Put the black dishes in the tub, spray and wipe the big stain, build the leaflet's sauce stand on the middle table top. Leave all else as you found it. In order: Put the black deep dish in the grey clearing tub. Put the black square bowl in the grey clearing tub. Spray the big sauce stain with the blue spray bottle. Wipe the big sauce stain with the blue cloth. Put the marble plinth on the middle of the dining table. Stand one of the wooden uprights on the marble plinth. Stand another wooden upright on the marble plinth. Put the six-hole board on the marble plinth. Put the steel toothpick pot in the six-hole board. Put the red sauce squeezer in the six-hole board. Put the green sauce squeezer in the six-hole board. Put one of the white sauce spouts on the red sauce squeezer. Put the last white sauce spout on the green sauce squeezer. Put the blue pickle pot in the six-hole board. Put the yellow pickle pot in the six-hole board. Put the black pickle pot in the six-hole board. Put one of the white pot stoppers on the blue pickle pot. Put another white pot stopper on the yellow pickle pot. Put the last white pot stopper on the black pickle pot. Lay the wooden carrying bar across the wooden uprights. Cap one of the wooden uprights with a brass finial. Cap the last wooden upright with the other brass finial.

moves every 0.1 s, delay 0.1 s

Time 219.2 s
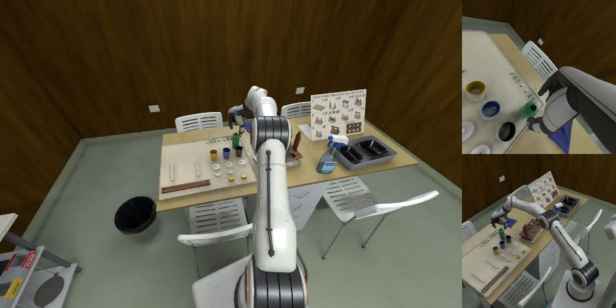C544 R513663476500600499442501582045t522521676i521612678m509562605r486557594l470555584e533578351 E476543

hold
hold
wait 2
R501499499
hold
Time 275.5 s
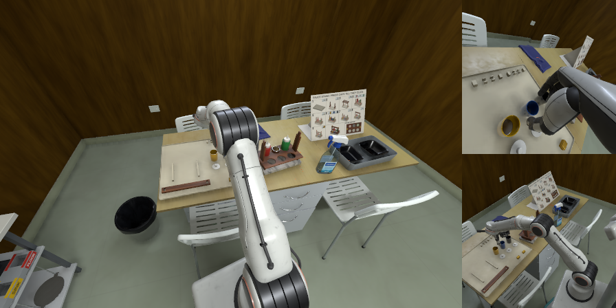C544 R498673452500600500574499567044t521522676i521611678m509562605r486557594l470555585e508565338 E476543

hold
hold
R500499499
hold
R500504499t500506500i500496500
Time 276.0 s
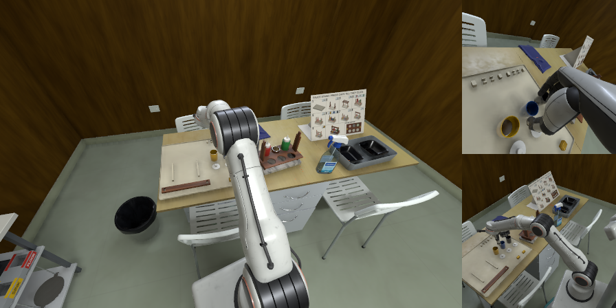C544 R499673452500600500574500567044t521522676i521611678m509562605r486557594l470555585e508565338 E476543

R501513498
R501518498i500496500
R502517499t500504500i500496500
R502511499t500504500i500496500
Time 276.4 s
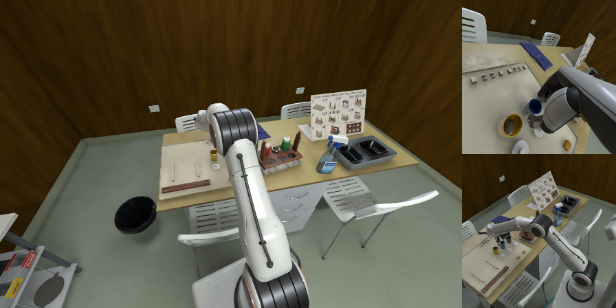C544 R499679452500600500574500567036t521527676i521607678m509562605r486557594l470555585e508566339 E476543

R501504499i500496500
Rt500504500i500496500
Ri500496500
Rt500503500
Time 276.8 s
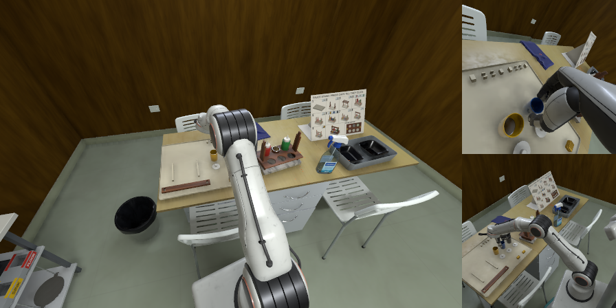C544 R499681452500600500574500567030t521531676i522602678m509562605r486557594l470555585e508567340 E476543

Rt500503500i500496500
Rt500503500
Rt500503500i500497500
Rt500499500i500501500
Rt500506499i500494499m500500499r500500499l500501498
R501492498t501513497i501487497m500499495r500500496l501500496
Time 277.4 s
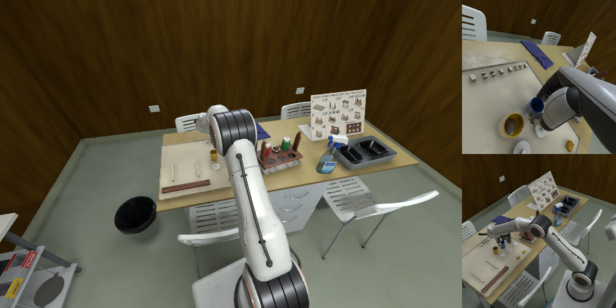C544 R499681452500600500574499567026t521534676i522599678m509562605r486557593l470555585e508567340 E476543

R503480497t502518496i502482496l501501496
R509470491t501517496m500500495r500500496l501501496
R520468480499500499500t501517496i502483496m500500495r500500496l501501496
R527467473r499500496
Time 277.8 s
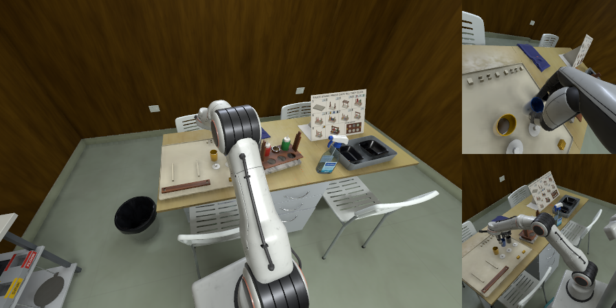C544 R502672449501600501574499567022t522536676i522597678m509561599r486557589l470557580e509563336 E476543

R529467473498500499500m500500496r499501496l500501497
R529467474m500500496r500501496l500501497
R529466475498500499500
R530466476497500498500m500501496r500501496l500501497
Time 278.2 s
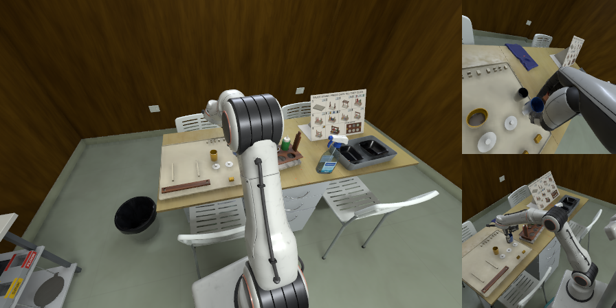C544 R514658438502600499574499568022t522536676i521597677m509561594r486557584l470558576e516550324 E476543

R531466478
R532465480497501498500
R534465481497500498500m500502498r499502499l500501499
R535468484497500498500
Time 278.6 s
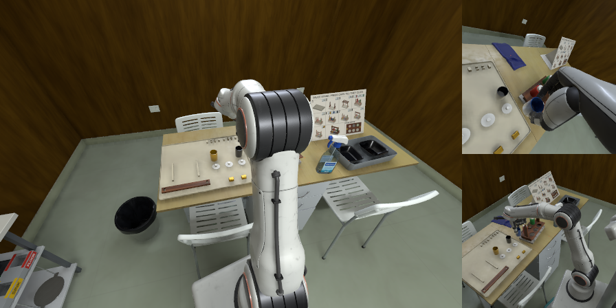C544 R528643429504600497574499567022t522536676i521597677m509563590r486558581l469559573e523542312 E476543

R539470486497500498500
R542475490497500497500r500502499
R546483495497501497500
R546496501497501497500
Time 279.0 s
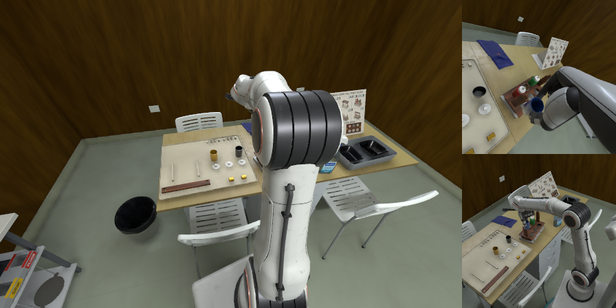C544 R546632424507599493574500568023t522536676i521597677m509564589r486560580l469560573e528539303 E476543

R544509508498500497500
R540522514498500497500
R534531517
R529537519499500498500
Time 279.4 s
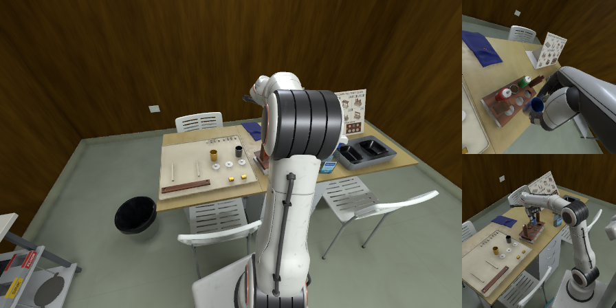C544 R565637428510599488574501567023t522536676i521597677m509564589r486561580l469560573e532541309 E476543

R524539520
R519541519
R515539515
R510535510501500499500
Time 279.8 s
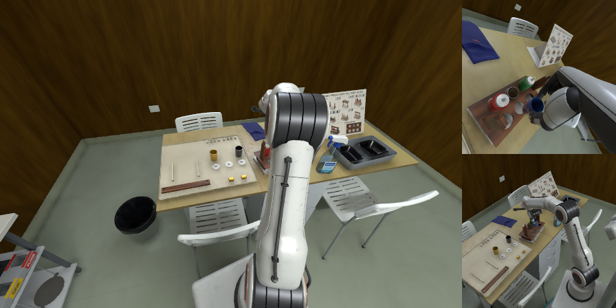C544 R575655436511599487574501567023t522536676i521597677m509564589r486561580l469560573e536548323 E476543

R503527505
R499516500
R499506499
hold
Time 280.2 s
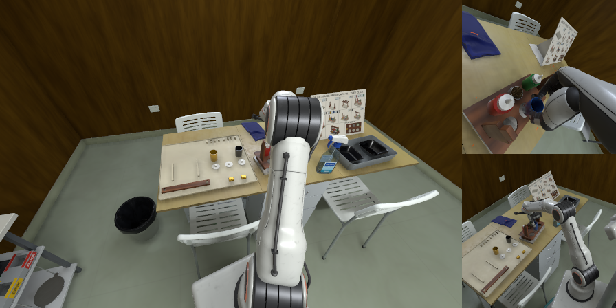C544 R577665438511598487574500567023t522536676i521597677m509564589r486561580l469560573e537553329 E476543

hold
R499499499
hold
hold
hold
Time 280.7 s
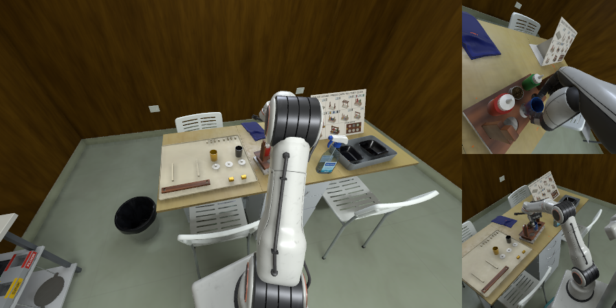C544 R577665438512599487574500567023t522536676i521597677m509564589r486561580l469560573e537553329 E476543

Rt500517496
R499498499
hold
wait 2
R499502498500500499500
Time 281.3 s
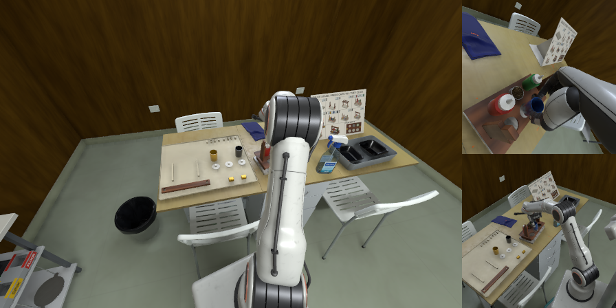C544 R577665438512599487574500567023t521536676i521597677m509564589r486561580l469560573e537553329 E476543

R498506498499500499500
R497506499
R498503500
R499502500501500500500
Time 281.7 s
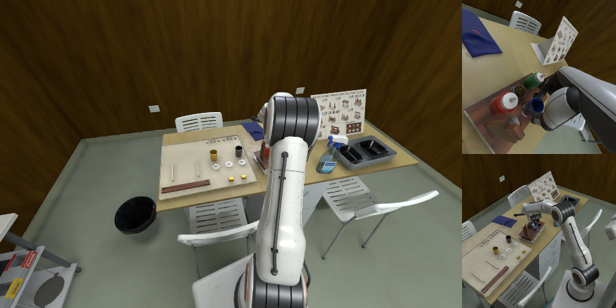C544 R576667438513598486574500567023t521536676i521597677m509564589r486561580l469560573e537554330 E476543

R499503500502500501500
R501504497505500504500
R505505493507500507500
R507507492508500507500
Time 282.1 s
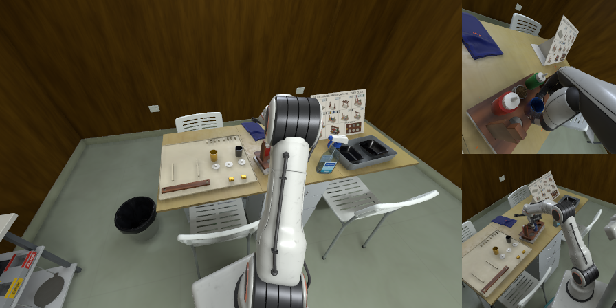C544 R576670438509599491574500567023t520536676i521597677m509564589r486561580l469560573e537554330 E476543

R506510493507500506500
R502513495504500504500
R501513497
R500512498
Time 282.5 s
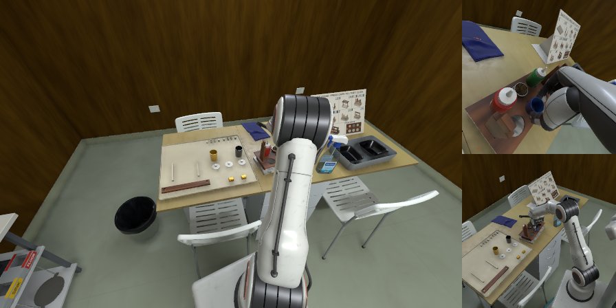C544 R577675437501600499574500568023t520536676i521597677m509564589r486561580l469560573e540552327 E476543

R500508499
R500503499
hold
R499500499
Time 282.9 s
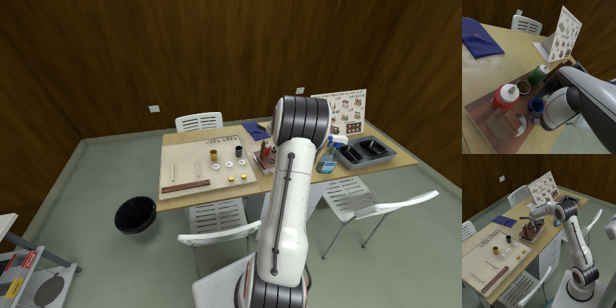C544 R578678437501600499574500568023t520536676i521597677m509564589r486561580l469560573e540553329 E476543

hold
Rt501513497i502487497
R500499499t501504499i501496499
Rt500499500i500501500
Rt500499500i500501500
Rt500498500i500502500
Rt500498500i500502500
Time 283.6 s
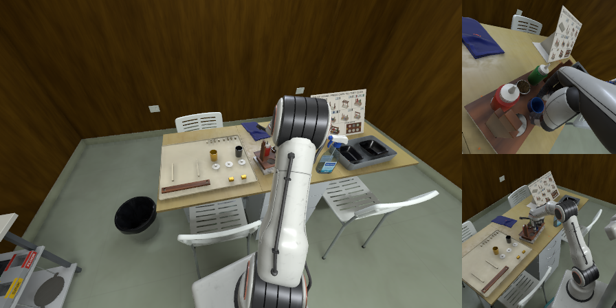C544 R577678436501600499574500568026t520534676i521599678m509564589r486561580l469560573e540553329 E476543

R500496499t500494500i500506500m500499503r500499502l500499502
R500484499t501489500i500511500m500499508r500500505l500500504
R498471500m500499508r500498505l500498505
R492460501501496502500m499500509r500497509l501497508
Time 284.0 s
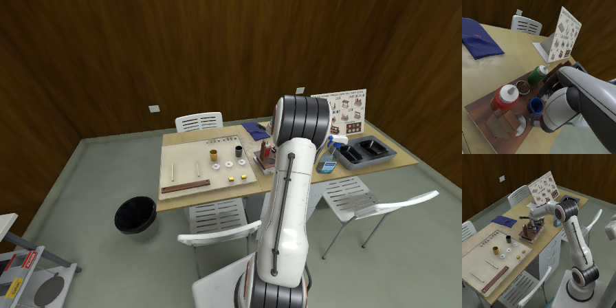C544 R577675436501600499574500567035t520528676i521605678m509563592r486560582l469559574e540552327 E476543

R485455501501492505500m499499508
R479454501502489506500m500499507r500499507l501500504
R473456502502487507500m500499504r500500503l501500502
R466460501502485509500r500500503l501500502
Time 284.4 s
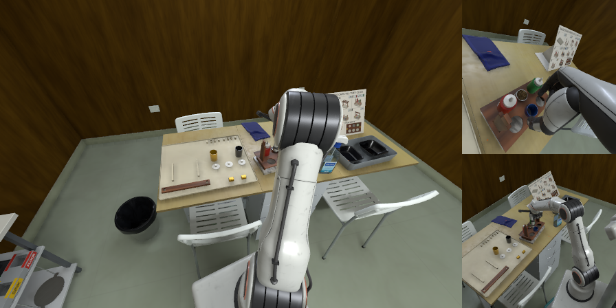C544 R571657438496600501566502575043t521523676i521611678m509562603r486557591l469556582e538546318 E476543

R460466500502484510500m500500501
R456476500502484510500l500499501
R451486500502484510500
R448497499503484509500
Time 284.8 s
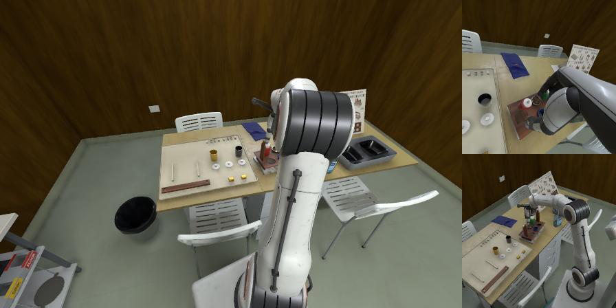C544 R554643438484599502547506588043t521522676i521611678m509562605r486557594l470556584e536542310 E476543

R448507498503485509500
R450515499502487509500t500499501
R451520501502487508500
R452524502502488508500
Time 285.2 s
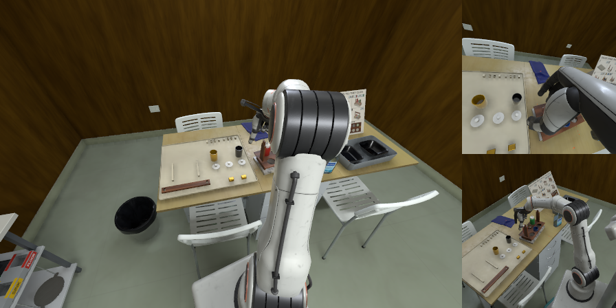C544 R531644438472596500525507596043t521522676i521611678m509562605r486557594l469555584e534541310 E476543

R454525503503489508500
R454527504503489508500
R456529506502489507500
R456529509502489507500
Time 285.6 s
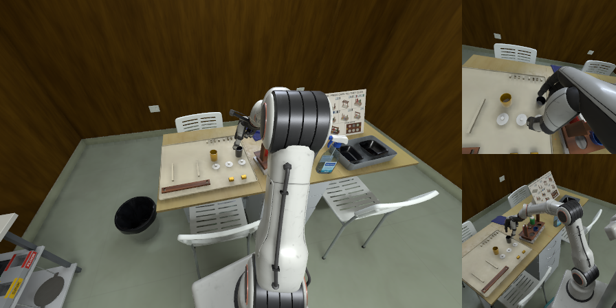C544 R510655439463593497507506600044t521521677i521611678m509562605r486557594l469555584e532545318 E476543

R457529512503489508500
R458527514503489508500
R462524514503490507500
R469519512503492506500
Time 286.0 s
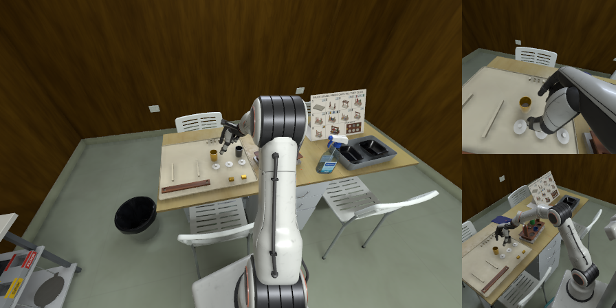C544 R491668444456589492488503599044t521521677i521611678m509562605r486557594l469555584e529554331 E476543

R479513508502494505500
R490506504
R497502501
hold
